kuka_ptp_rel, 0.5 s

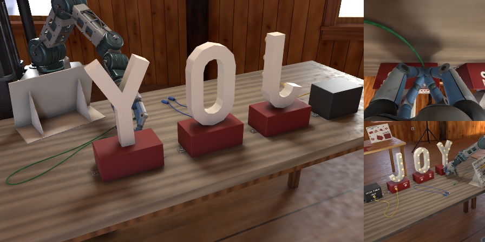R joints 84 -43 36 101 24 4 -20, 404 -628 52, 17 -68 -71, 81 -32 50, 2, tips 0 -13 155, 12 0 156, 0 8 153, -9 0 154. Torso joints 535. Base. Camera 414 -1599 599, 13 87 -47, 99 -17 -3

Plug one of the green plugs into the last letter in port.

PTP_REL {A1 0.49, A2 -0.36, A3 0.26, A4 -0.69, A5 -0.05, A6 0.32, A7 -0.27}
GRIP(20.2)
SET_thumb({thumb_x 0.0, thumb_y -23.1, thumb_z 11.3})
SET_index({index_x 32.1, index_y 0.0, index_z 18.3})
SET_middle({middle_x 0.0, middle_y 30.0, middle_z 17.1})
SET_ring({ring_x -31.1, ring_y 0.0, ring_z 17.6})
SET_base({forward -0.2, left 0.0, turn_left 0.05})
